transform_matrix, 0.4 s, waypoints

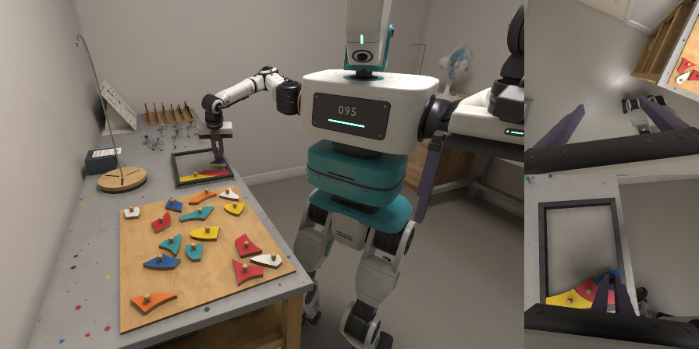R 93 -567 75, -21 -21 -96, -70 72 0, 12. L 409 318 310, 0 0 -100, 0 -100 0, 128. Base. Camera 850 295 573, -69 -57 -46, -63 78 -2
right matrix: -0.685 -0.697 -0.212 0.093 -0.665 0.717 -0.207 -0.567 0.296 -0.001 -0.955 0.075; gripper: 0.012
left matrix: 1.000 0.001 0.001 0.409 0.001 -1.000 0.000 0.318 0.001 0.000 -1.000 0.310; gripper: 0.128
base: 0.000 0.000 0.000

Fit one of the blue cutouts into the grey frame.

right matrix: -0.684 -0.698 -0.210 0.094 -0.667 0.716 -0.209 -0.568 0.296 -0.003 -0.955 0.055; gripper: 0.000
left matrix: 1.000 0.001 0.001 0.409 0.001 -1.000 0.000 0.317 0.001 0.000 -1.000 0.311
